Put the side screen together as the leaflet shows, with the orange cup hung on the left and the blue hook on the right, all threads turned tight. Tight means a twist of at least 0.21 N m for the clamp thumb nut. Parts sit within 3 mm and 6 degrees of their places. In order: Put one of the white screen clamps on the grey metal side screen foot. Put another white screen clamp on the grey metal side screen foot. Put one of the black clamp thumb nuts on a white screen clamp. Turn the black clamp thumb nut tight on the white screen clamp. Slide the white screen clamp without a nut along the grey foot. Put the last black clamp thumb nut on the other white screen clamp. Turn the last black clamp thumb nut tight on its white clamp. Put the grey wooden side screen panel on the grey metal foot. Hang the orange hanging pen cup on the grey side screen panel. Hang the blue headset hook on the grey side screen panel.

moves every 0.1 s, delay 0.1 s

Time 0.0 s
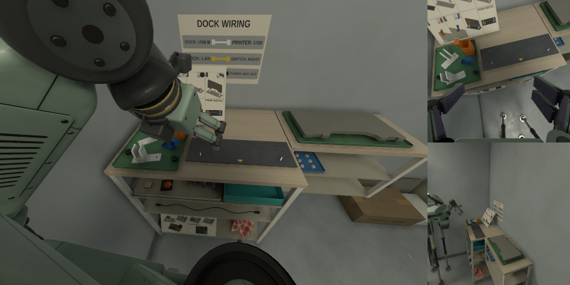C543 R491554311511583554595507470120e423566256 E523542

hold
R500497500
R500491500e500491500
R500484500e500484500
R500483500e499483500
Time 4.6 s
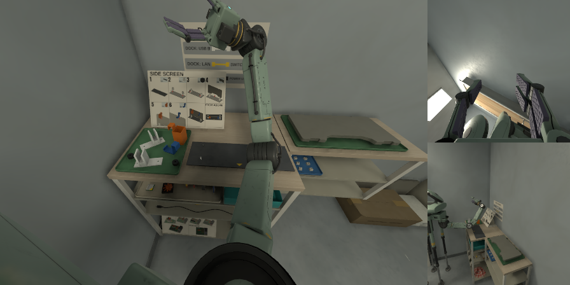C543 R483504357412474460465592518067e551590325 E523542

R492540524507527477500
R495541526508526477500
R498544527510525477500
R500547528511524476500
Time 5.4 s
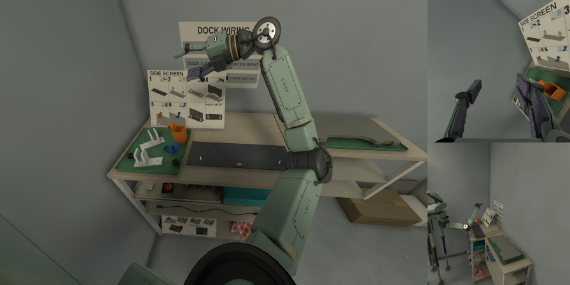C543 R483543381416541534553575540067e574582309 E523542

R521550523514514472500
R525549521515512470500
R527547519514510470500
R527545518513509471500
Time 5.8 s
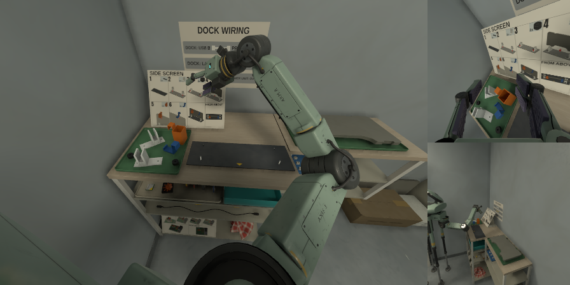C543 R492561389442559556581543540067e580577302 E523542

R525540515512508474500e508495490
R521532512510506479500e506496492
R514523508507504485500e503495495
R509514505504503491500e501497498
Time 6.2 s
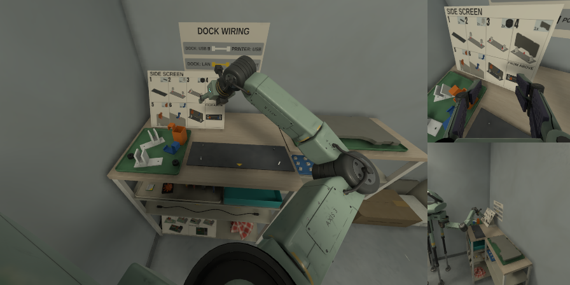C542 R502577396470564570594506535067e583575298 E523542

hold
R501502500
R500501500
hold
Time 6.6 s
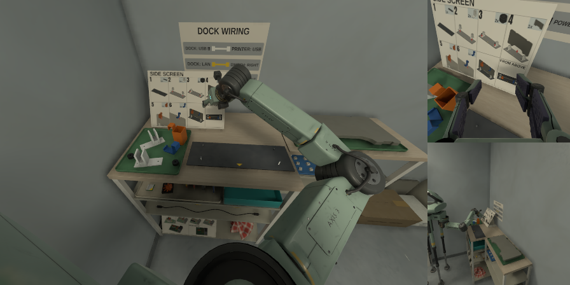C543 R503580396474564572594500533067e583576298 E523542

B500500501
B498497509
B495491524
B492483541
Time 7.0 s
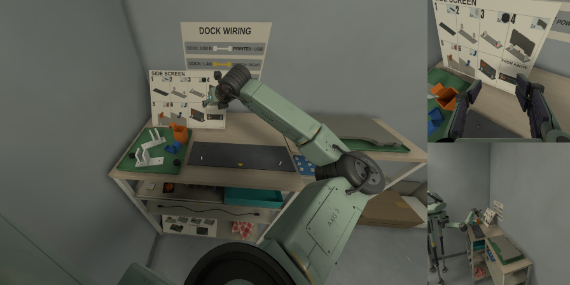C543 R503580396474564572594501533067e583575298 E523542

R500499499500500499500 B490478554
B488475563
B487474567
B488476563
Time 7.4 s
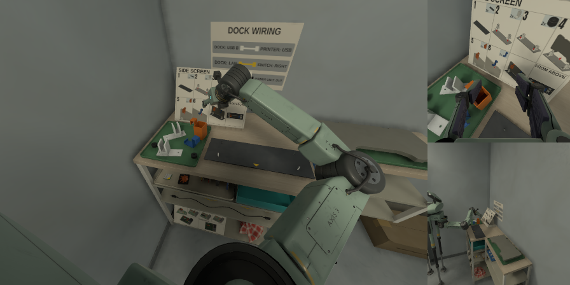C543 R503580396475564572594500533067e583575298 E523542

B490479554
B492483543
B495490526
hold
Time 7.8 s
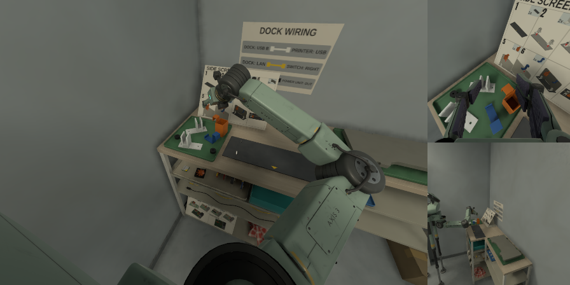C542 R503579396475564572594500533067e583575298 E523542

hold
hold
hold
hold
